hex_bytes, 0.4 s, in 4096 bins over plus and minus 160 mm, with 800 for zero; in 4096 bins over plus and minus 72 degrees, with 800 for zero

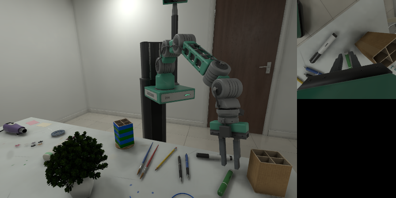R 274 353 428, 2 97 -25, 71 -19 -67, 29. Camera 392, -1 25 97, 100 4 0

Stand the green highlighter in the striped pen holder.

8207FF8BB8028047F1EB0
